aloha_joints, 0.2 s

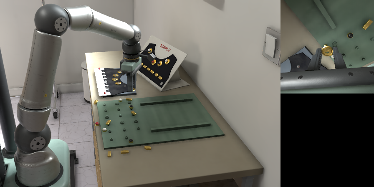R joints -22 12 14 104 -3 65 67, 416 254 73, 0 -1 -100, -50 -87 0, 26. Torso joints 320. Camera 213 -959 671, 17 87 -45, 98 -19 0
[-0.387, 0.205, 0.240, 1.811, -0.060, 1.135, 1.171, 0.24, 0.320]

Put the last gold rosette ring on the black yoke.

[-0.482, 0.292, 0.273, 1.703, -0.088, 1.157, 1.301, 0.00, 0.320]
